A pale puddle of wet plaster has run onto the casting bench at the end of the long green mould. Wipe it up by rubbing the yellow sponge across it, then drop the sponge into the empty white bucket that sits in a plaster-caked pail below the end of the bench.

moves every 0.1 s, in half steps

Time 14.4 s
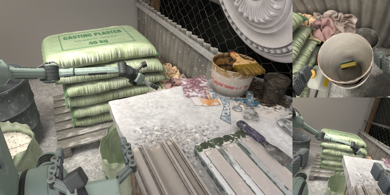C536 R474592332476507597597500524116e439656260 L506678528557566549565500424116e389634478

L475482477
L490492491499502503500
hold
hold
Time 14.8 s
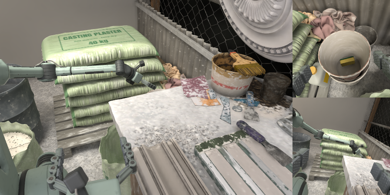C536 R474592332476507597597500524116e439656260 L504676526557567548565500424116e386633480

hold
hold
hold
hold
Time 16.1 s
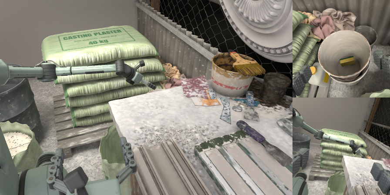C536 R474592332476507597597500524116e439656260 L504676526557567548565500424116e386633480

done
